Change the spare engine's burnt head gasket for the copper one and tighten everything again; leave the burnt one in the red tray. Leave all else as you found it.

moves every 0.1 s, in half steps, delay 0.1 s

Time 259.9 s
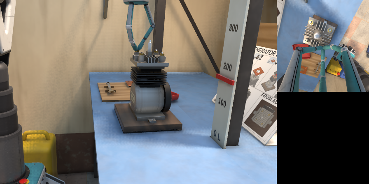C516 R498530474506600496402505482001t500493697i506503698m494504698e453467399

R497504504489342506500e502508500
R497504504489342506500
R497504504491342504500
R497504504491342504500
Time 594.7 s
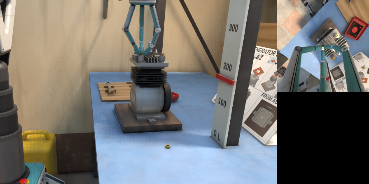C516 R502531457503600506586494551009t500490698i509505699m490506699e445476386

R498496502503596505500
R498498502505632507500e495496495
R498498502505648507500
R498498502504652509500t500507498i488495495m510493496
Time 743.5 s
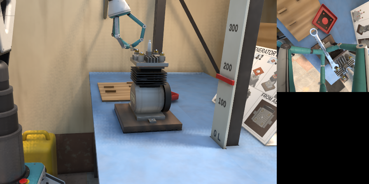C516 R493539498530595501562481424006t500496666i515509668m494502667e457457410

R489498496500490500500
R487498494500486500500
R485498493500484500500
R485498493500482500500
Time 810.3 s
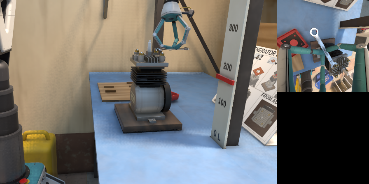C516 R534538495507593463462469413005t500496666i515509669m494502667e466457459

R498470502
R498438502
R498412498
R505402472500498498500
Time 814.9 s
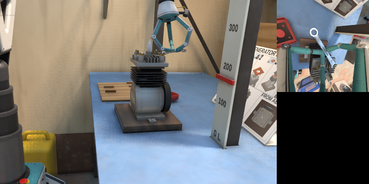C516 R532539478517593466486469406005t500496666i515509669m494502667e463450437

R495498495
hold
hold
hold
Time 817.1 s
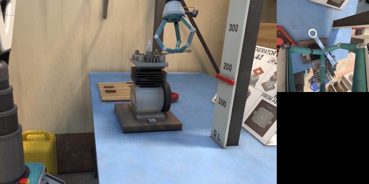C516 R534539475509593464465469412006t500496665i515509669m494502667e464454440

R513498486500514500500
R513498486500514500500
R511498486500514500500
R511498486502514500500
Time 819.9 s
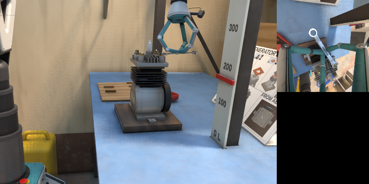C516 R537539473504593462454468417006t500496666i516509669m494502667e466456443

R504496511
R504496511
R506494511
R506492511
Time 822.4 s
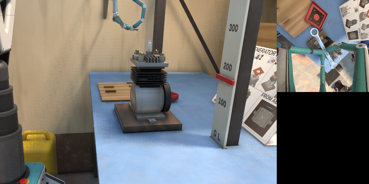C516 R491522495538592490558468425005t500496666i515509669m494502667e449434418

R476578508500458502500
R491562502
R496544501
R497532504
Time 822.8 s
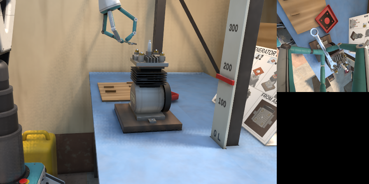C516 R487534496538592499574469441005t500496666i515509669m494502667e451440413

R498520502
hold
hold
hold
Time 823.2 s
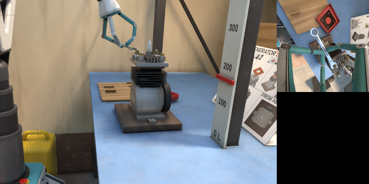C516 R487538496538592499574469441005t500496666i515509669m494502667e453443413

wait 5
R500498502500498500500
R502500502498496500500
R504502501
R504502499
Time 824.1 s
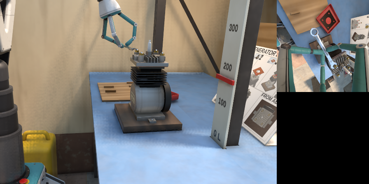C516 R488538496538593499575469442005t500496666i515509669m494502667e453443413

R503500496
R501498496
R499498496
R496498497
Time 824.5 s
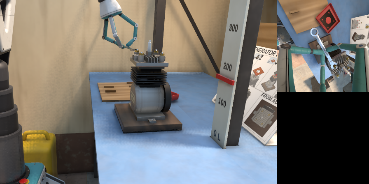C516 R488538496538593499575468442005t500496666i515509669m494502667e453443413

R493498495500496500500e492498486
R489498494500492500500
R487496494500486500500
R485496491500482500500
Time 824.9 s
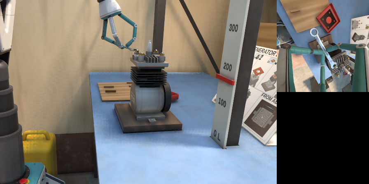C516 R487539494538593501577469445005t500496666i515509669m494502667e451443411

R485498491500480500500
R485498491500480500500
R486498489500480500500
R488496490500482500500
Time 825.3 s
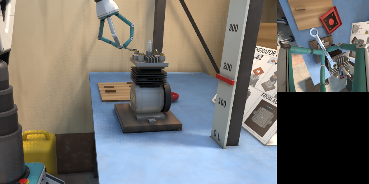C516 R485539493538593505583469454005t500496666i515509669m494502667e449444406

R490498490500482500500
R494498491500486500500
R497498493498488500500
R499498494498492500500
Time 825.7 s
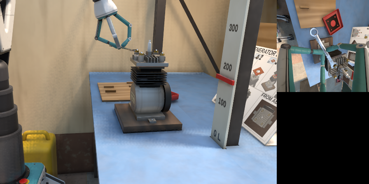C516 R484539492537593508587469461005t500496666i515509669m494502667e448446402

R503498496
R505498497500498500500
R507498497
R507498497
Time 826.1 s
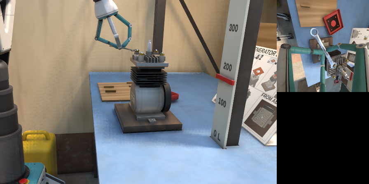C516 R485539491537593509588469464005t500496666i515509669m494502667e447446400

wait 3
R498498502
hold
hold
R499498504500502500500
R501498504500506500500
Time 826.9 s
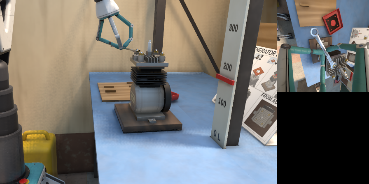C516 R486539490537593509588469463005t500496666i515509669m494502667e447447400

R503498507500508500500
R504498509500510500500
R504498509500512500500
R506498509498512500500
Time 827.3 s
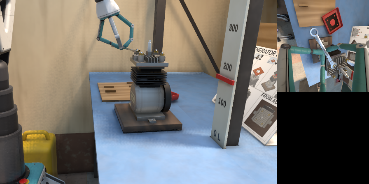C516 R486539490537593507586469460005t500496666i515509669m494502667e448447401

R508496512498512500500
R510496512500512500500
R512496514500514500500
R514496515500514502500
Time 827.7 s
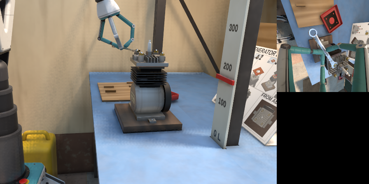C516 R487539490537593504584469455006t500496666i515508669m494502667e449446404

R499498504500498500500
hold
hold
hold
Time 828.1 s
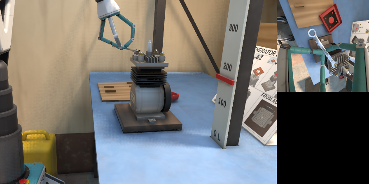C516 R487539490537593504583469453006t500496665i516508669m494502667e449446404

hold
hold
hold
R497498504500496498500
R494498499501490496500
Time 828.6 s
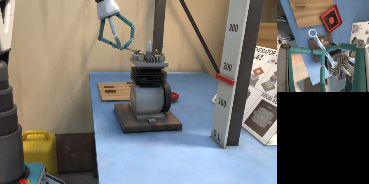C516 R487539490537593505583469454006t500496665i515508669m494502667e449446404

R492498497501486496500
R491498496501484496500
R490496498500488498500
R490496500
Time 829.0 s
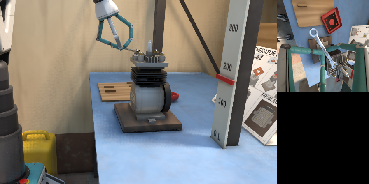C516 R486539490539592508586467460006t500496666i515509669m494502667e448447401

R491496502
R491498504
R489498506
R488498508
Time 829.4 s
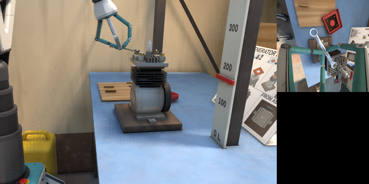C516 R485539490539592509586467462005t500496666i515509669m494502667e447447399

R488496510
R488494510
R486494510
R486494510
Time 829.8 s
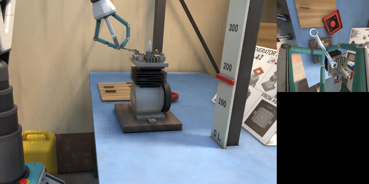C516 R483539491539592509586467462005t500496665i515509669m494502667e447447400

hold
hold
hold
hold
R497482504
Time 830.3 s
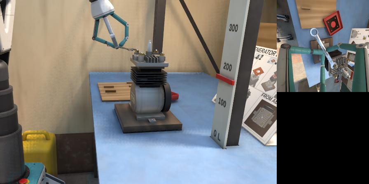C516 R482538492539592509586467462005t500496665i515509669m494502667e448446401

R497464504
R497428504e476472485
R495408507500504500500e475464491
R487438538500508502500e498460532
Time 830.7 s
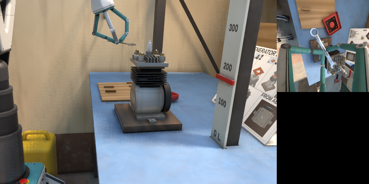C516 R482532492539592509586467462005t500496665i515509669m494502667e446444401

R478494573500514502500
R474554599497518504500
R473590611498522502500
R469608610500522502500
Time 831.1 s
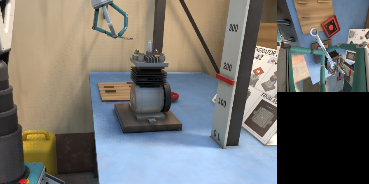C516 R479531503538592505584468455005t500496665i515509669m494502667e450439412

R470614608500522502500e559536655
R468616606500520502500
R468616608500520502500
R468616608502520502500
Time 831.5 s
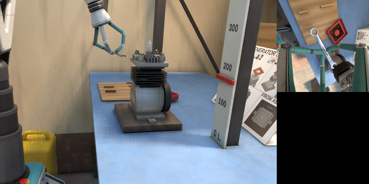C516 R475550520537593500578469446005t500496665i515509669m494502667e460443438

R470616608502520502500
R470616608502522502500
R470616606500520500500
R472616595500518500500
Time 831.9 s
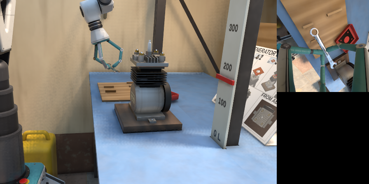C516 R471570537535594495571470436005t500496665i515509669m494502667e465456463

R476610575500516500500
R483590548
R491566525e493544537
R494538509e497524516
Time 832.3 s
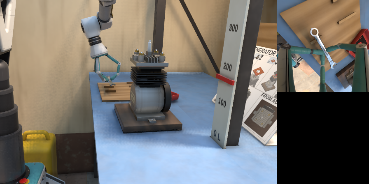C516 R468587549534594491566470431005t500496665i515509669m494502667e464471481

R497518504502500500500e499510506
Re503508496
hold
hold
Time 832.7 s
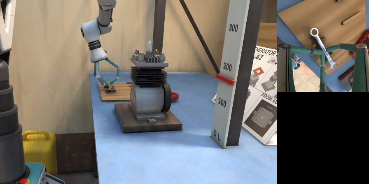C516 R467591549534594492566471430005t500496665i515509669m494502667e463474483

R498496500
hold
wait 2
R498502500
R498506500498502498500
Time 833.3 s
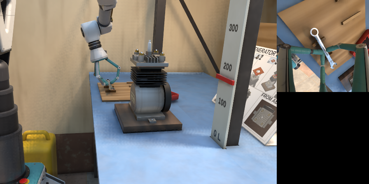C516 R467591549534594492566471430005t500496665i515509669m494502667e464474483

R498510500
R500510500
R500508500498502500500
R498508500
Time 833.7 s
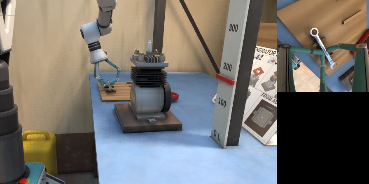C516 R468592549534594491565470430005t500496665i515509669m494502667e463475484

R498506502
R498506502
hold
R498502502
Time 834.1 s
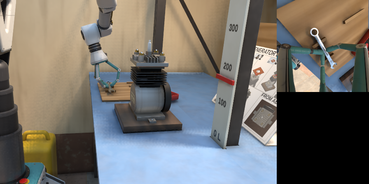C516 R468594549534594491564469430005t500496665i515509669m494502667e463476484

Rt500499500i494496496m502500498
Rt500491501i498499497m495504499
Rt500486502i501500499m490507500
Rt500486502i502501499m490507500
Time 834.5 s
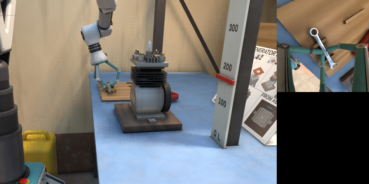C516 R468594549534594491564470430014t500488667i514508667m489505667e463476485

Rt500491501m492506501
Rt500497500m497502500
Rt500498501m501500500
Rm501499500
Rm501499500
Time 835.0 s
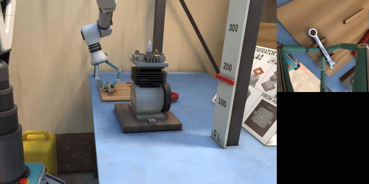C516 R468594549534594491564470430025t500482667i517510667m483510667e463476484

Rt500498502
hold
Rt500497502
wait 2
R498492502
R498482502
R496468501t500497501
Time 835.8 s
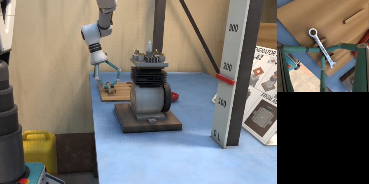C516 R468593549534594491564470430025t500481668i517510667m483509667e463476484

R494452501500502500500t500495500i502501500m498501500
R492430497504508509500t500493499i507504500m493504500
R491406492511518518500t500489506i511507507m488507507
R488386490517526532500t500491514i512507516m487507516
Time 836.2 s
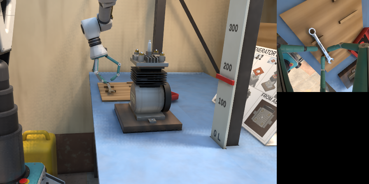C516 R467585549532594491563472428037t500474668i521512668m479512668e464472482

R484374487517532538500t500493513
R482376487515534539500t500496508m497502508
R480386488514530535500e511478421
R483412491509524528500e505480440
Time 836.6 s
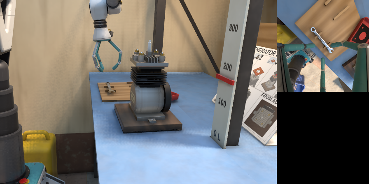C516 R463566547512599497553491416060t500464683i531518683m468518683e467466467

R487440494507516520500e503488464
R492466499502510513500
hold
R496494501500502502500
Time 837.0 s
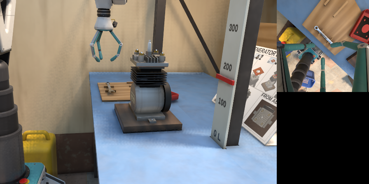C516 R461557546500600500546500411060t500463684i531518683m468518683e467463460

hold
hold
hold
hold
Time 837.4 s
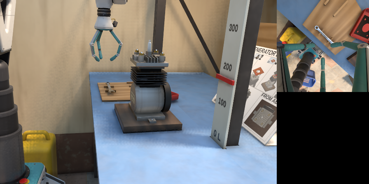C516 R460557546500600500545500411060t500463684i531518683m468518683e467463459

hold
hold
hold
hold
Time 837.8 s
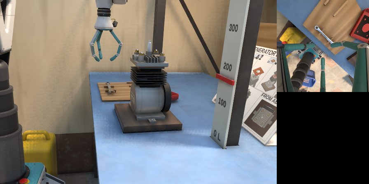C516 R460557546500600500545500411060t500463684i531518683m468518683e467463459

hold
hold
hold
hold
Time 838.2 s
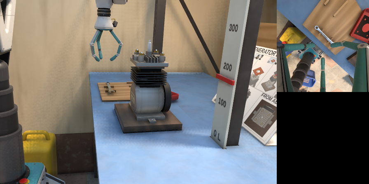C516 R460557546500600500545500411060t500463684i531518683m468518683e467463459

done
